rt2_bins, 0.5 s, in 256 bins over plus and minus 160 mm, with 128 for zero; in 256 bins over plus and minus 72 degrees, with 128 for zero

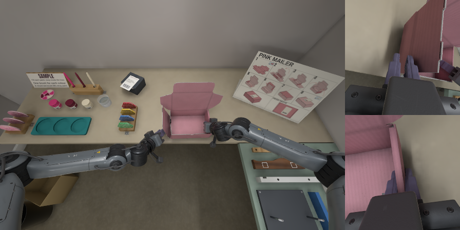R 552 -212 29, 56 4 -83, 6 -100 -1, 13. L 475 60 90, 69 -36 -62, 6 -83 55, 13. Base. Head 0 62. Camera 225 0 752, 47 0 -88, 0 -100 0

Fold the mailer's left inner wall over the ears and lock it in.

0 128 128 128 128 128 128 237 155 94 123 125 137 122 87 128 128 128 128 128
